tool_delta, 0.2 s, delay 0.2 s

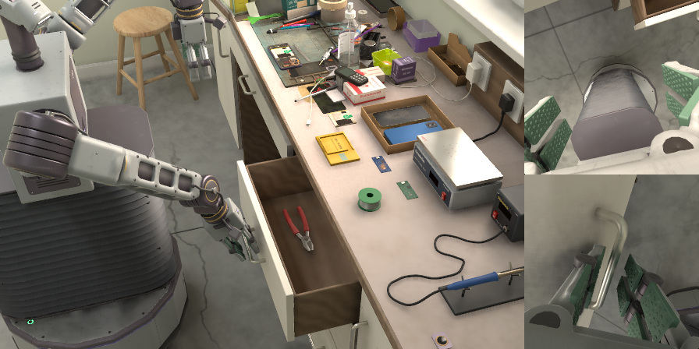R -92 1099 1039, 40 91 12, -88 41 -23, 28. L -203 783 1369, 0 100 0, 25 0 -97, 112. Camera 1171, -3 64 77, 100 5 0

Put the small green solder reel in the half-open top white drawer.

R500496466499500499500 L500500500500500500500
